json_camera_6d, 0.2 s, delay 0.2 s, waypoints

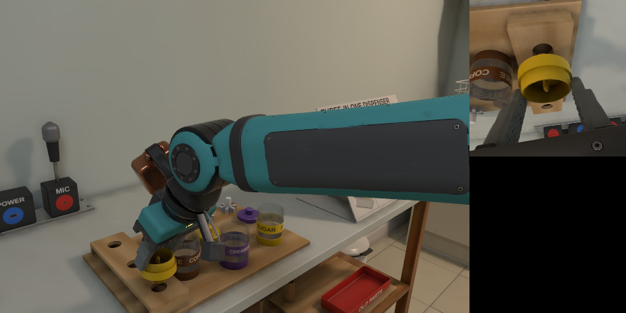R -125 155 588, -42 70 57, -63 23 -74, 50. Camera 1249, 2 -95 -31
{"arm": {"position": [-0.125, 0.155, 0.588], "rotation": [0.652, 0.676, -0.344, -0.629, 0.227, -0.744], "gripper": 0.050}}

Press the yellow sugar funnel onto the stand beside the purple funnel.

{"arm": {"position": [-0.087, 0.063, 0.630], "rotation": [0.592, 0.694, -0.410, -0.706, 0.202, -0.678], "gripper": 0.040}}
